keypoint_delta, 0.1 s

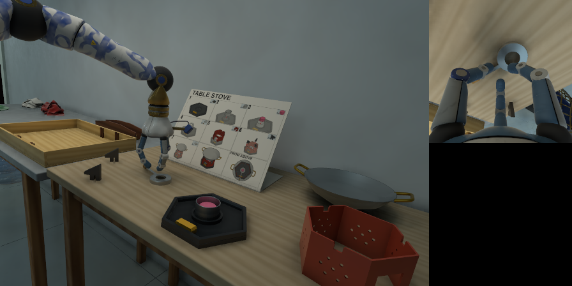R -152 267 730, 0 100 -1, -40 -1 -92, 29, tips 0 -23 147, 19 12 146, -20 11 147. Base. Camera 312, 2 24 97, 100 -10 0

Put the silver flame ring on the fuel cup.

R503518501505500506496501500i500500500m500500500
